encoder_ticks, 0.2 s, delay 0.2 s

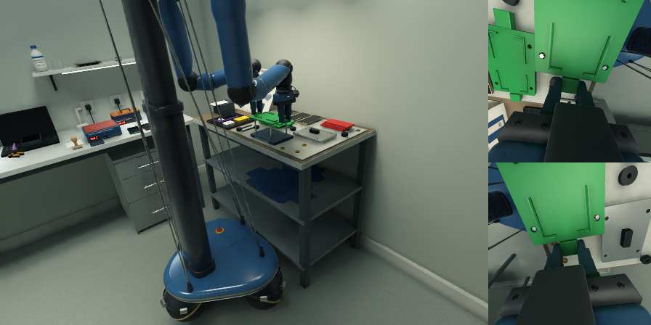R joints -21 -3 104 0 -100 -69, 393 -98 905, 0 0 -100, 100 0 0, 29. L joints -18 -4 104 0 -101 -72, 393 114 905, -1 0 -100, -100 -1 1, 29. Torso joints 807. Base. Camera -430 -992 1296, 49 75 -44, 81 -58 -10
1813,2010,3229,2047,905,1257,29,1843,2003,3235,2049,902,1234,29,807,0,0,2048

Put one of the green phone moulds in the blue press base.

1811,2009,3122,2048,1014,1259,18,1843,2003,3127,2049,1011,1239,18,807,0,0,2048
